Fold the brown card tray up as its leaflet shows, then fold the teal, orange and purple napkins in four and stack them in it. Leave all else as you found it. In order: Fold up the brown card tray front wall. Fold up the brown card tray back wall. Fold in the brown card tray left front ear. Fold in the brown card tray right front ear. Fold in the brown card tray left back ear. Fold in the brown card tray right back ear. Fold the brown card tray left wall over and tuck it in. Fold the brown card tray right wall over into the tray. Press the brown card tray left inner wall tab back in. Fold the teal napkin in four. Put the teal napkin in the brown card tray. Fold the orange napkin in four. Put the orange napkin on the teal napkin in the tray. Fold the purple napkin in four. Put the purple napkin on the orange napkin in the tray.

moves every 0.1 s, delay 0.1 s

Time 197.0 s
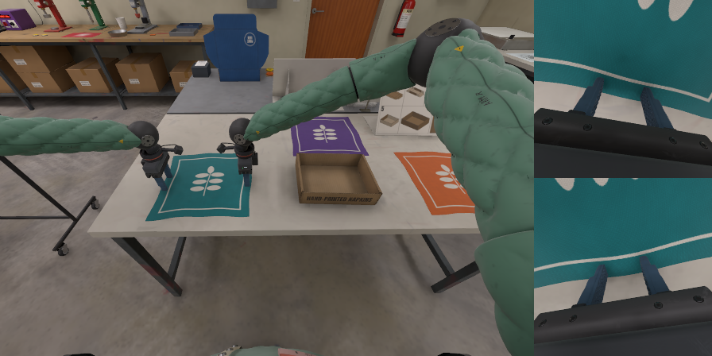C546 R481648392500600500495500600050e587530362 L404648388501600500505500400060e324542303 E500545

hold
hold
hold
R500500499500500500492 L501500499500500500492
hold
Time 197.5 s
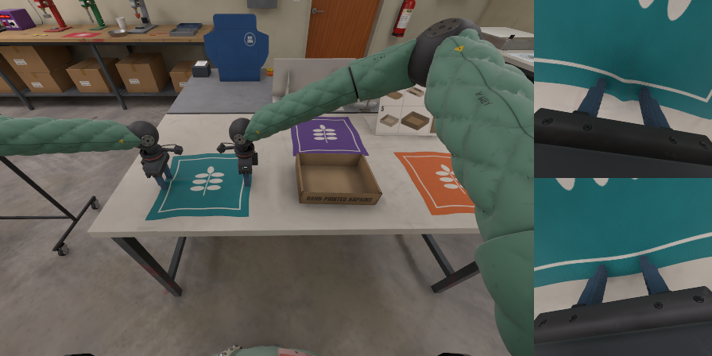C546 R481648392500600500495500600050e587530362 L404648388501600500505500400051e324542303 E500545

hold
hold
hold
hold
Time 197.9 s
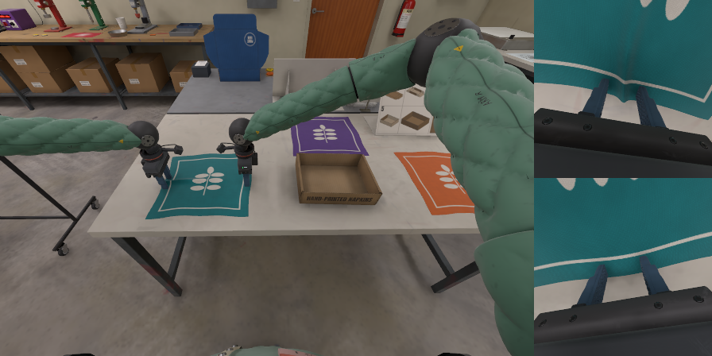C546 R481648392500600500495500600042e587530362 L404648388501600500505500400043e324542303 E500545

hold
hold
R501500499500500500493 L500500499500500501492
hold
L501500499
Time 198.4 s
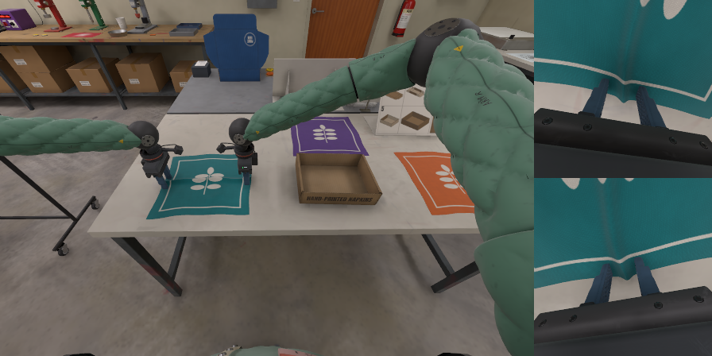C546 R481648392500600500495500600035e587530362 L404648388500600500505500400035e324542303 E500545

hold
R501500499500500500493 L501500499500500500493
hold
hold
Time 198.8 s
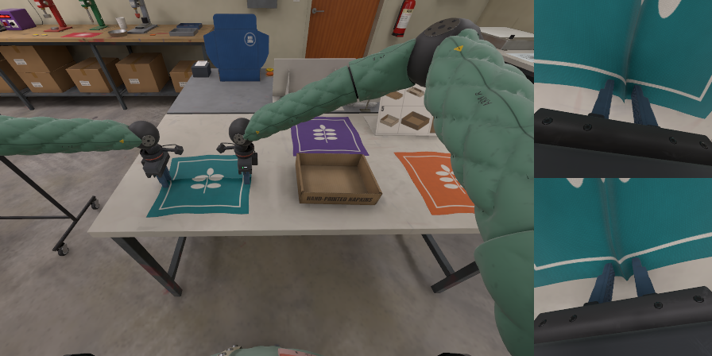C546 R481648392500600500495500600028e587530362 L404648388500600500505500400028e324542304 E500545

hold
R501500499500500500493 L501500499500500500493
hold
hold
hold
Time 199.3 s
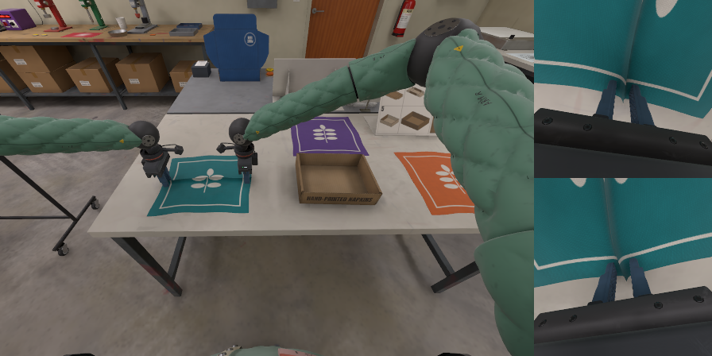C546 R481648392500600500495500600021e587530362 L404648388500600500505500400021e325542304 E500545

R501500499500500500492 L501500499500500500492
hold
hold
hold
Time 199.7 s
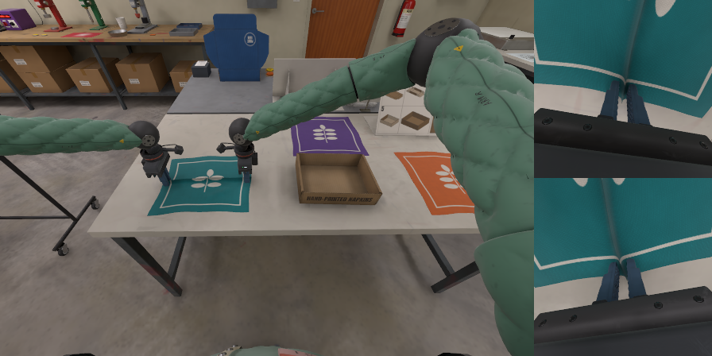C546 R481648392500600500495500600014e587530362 L404648388500600500505500400014e324542304 E500545

R501500499500500500495 L500500499500500500495
hold
hold
hold
R501500499500500500495 L501500499500500500495
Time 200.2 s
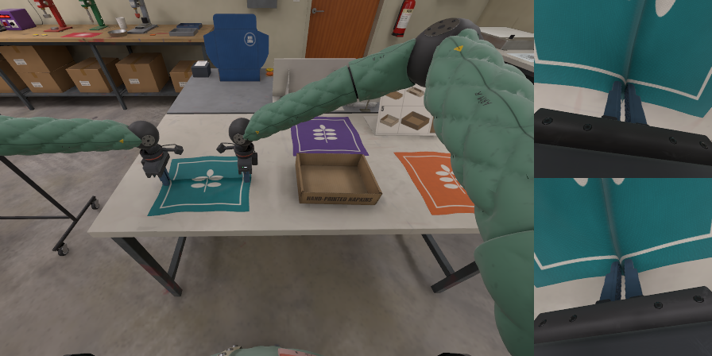C546 R481648392500600500495500600007e587530362 L404648388500600500505500400008e324542303 E500545

hold
hold
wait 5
R501493497 L500493497
R501485495 L500485495
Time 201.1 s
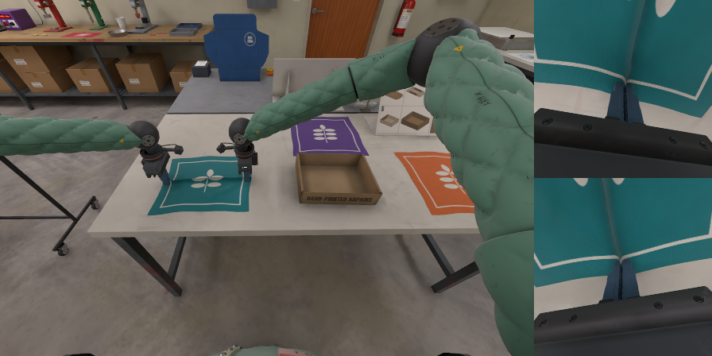C546 R481647392501600500495500600002e587530362 L404648388500600500505500400002e324542303 E500545

R501476492 L502476493
R503470487500501500500 L503470490500501500500e498491495
R505467483500502500500 L504466487e498489494
R505466479500503500500 L505465485500502500500
